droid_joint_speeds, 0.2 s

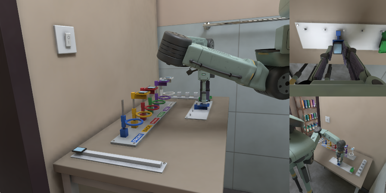R joints -32 109 76 131 67 88 -105, 495 -208 67, 0 0 -100, 8 -100 0, 28. Torso joints 610. Base. Camera 313 834 324, 42 -88 -22, -90 -42 -5

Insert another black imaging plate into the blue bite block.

[0.03, 0.00, 0.03, 0.01, 0.02, -0.02, -0.02, 0.79, 0.000, 0.000, 0.000, 0.00]
